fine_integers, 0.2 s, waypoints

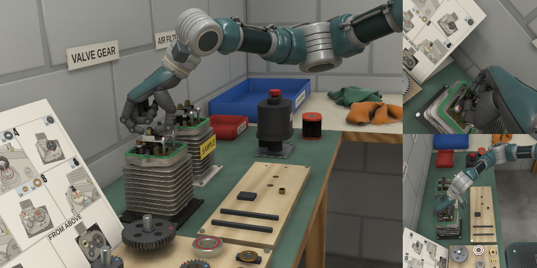R 616 -13 992, 0 0 -100, 96 27 0, 9, tips 17 30 106, 18 64 108, 6 43 74, -10 41 66, -22 40 59. Base. Camera 176 746 1240, 38 -88 -28, -92 -39 -5
61592,-1301,99204,-19011,-24976,-51,886,1718,2990,10606,1756,6421,10777,635,4330,7424,-963,4059,6603,-2169,3956,5912,0,0,0

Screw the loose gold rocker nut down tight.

61625,-1293,99251,-16521,-26669,-54,860,1728,2971,10608,1729,6435,10778,632,4323,7384,-967,4059,6620,-2158,3960,5900,0,5,-2
